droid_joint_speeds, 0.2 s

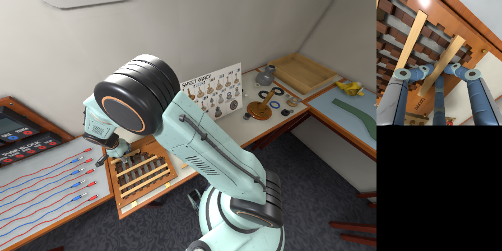R joints -40 38 96 -9 36 45, 402 354 54, 6 4 -100, 100 3 6, 19, tips 0 -20 146, 16 9 146, -12 8 146. Torso joints 276. Base. Camera 34 176 693, 48 -27 -83, -48 -88 0

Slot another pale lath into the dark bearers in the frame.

[0.01, 0.09, -0.11, 0.04, 0.12, 0.00, 0.88, 0.000, 0.000, 0.000, 0.000, 0.000, 0.000, 0.000, 0.000, 0.000, 0.000, 0.000, 0.000, 0.00]
